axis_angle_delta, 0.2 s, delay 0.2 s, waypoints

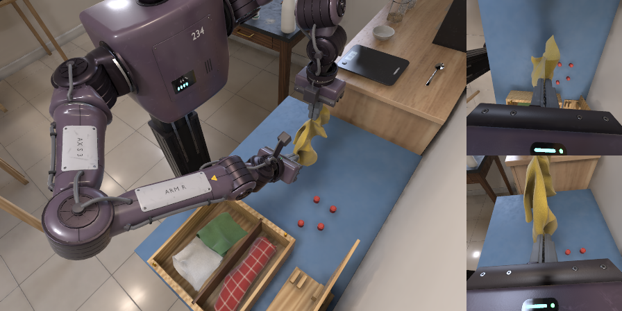R 381 106 228, -7 79 -60, 99 10 1, 1. L 372 195 331, 0 0 -100, 100 10 0, 2. Base. Camera 651 -292 901, -48 34 -80, 69 72 -10

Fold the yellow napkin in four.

right rotation: -0.95 0.27 -0.18 0.8; gripper: 0.1
left position: 0.0 0.0 0.2; rotation: -0.10 -0.99 0.05 0.7; gripper: 0.0
base: 0.0 0.0 0.0
